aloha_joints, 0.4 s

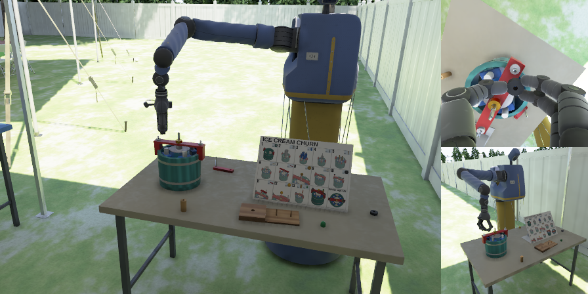R joints 110 67 -127 82 -75 9 -100, 716 -723 256, -3 -2 -100, -91 -41 4, 20, tips 0 -23 158, 15 20 160, -15 19 161. Torso joints 782. Base. Camera 2317 -8 822, -91 -24 -35, -26 97 1
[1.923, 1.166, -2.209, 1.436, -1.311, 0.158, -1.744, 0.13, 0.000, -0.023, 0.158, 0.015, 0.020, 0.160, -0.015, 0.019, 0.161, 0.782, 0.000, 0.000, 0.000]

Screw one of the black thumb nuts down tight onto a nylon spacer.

[1.920, 1.166, -2.209, 1.436, -1.310, 0.160, -1.743, 0.03, 0.000, -0.015, 0.154, 0.015, 0.012, 0.156, -0.015, 0.013, 0.159, 0.783, 0.000, 0.000, 0.000]
